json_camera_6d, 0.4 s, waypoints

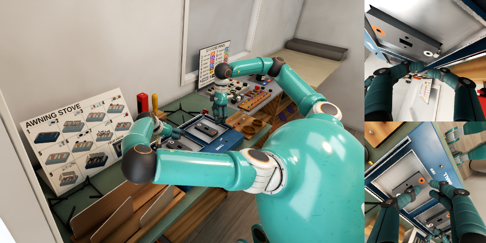R 166 -7 1112, -2 88 48, 29 46 -84, 16, tips 0 -17 146, 12 16 146, -12 15 147. L -44 63 1067, 38 27 89, -92 -4 40, 22, tips 0 12 129, 12 -11 131, -12 -44 143. Base. Camera 752, 5 -83 -55
{"right": {"position": [0.166, -0.007, 1.112], "rotation": [0.956, -0.120, 0.268, 0.293, 0.461, -0.838], "gripper": 0.016, "thumb": [0.000, -0.017, 0.146], "index": [0.012, 0.016, 0.146], "middle": [-0.012, 0.015, 0.147]}, "left": {"position": [-0.044, 0.063, 1.067], "rotation": [-0.148, 0.962, -0.231, -0.915, -0.045, 0.401], "gripper": 0.022, "thumb": [0.000, 0.012, 0.129], "index": [0.012, -0.011, 0.131], "middle": [-0.012, -0.044, 0.143]}, "base": [0.000, 0.000, 0.000]}

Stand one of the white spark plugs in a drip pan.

{"right": {"position": [0.166, -0.007, 1.112], "rotation": [0.956, -0.120, 0.268, 0.293, 0.461, -0.838], "gripper": 0.016, "thumb": [0.000, -0.017, 0.146], "index": [0.012, 0.016, 0.146], "middle": [-0.012, 0.016, 0.146]}, "left": {"position": [-0.052, 0.043, 1.079], "rotation": [-0.219, 0.784, -0.582, -0.964, -0.079, 0.255], "gripper": 0.024, "thumb": [0.000, 0.013, 0.129], "index": [0.012, -0.011, 0.131], "middle": [-0.012, -0.051, 0.145]}, "base": [0.000, 0.000, 0.000]}
